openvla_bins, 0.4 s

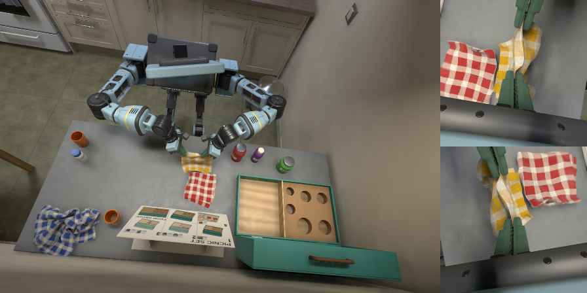R -181 35 1075, 34 61 71, -6 77 -63, 3. L -87 45 1085, -61 48 64, 5 -78 63, 3. Base. Camera 1111, 13 -43 -90

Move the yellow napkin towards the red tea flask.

127 117 160 122 127 128 0 127 116 159 124 127 128 11 128 128 128
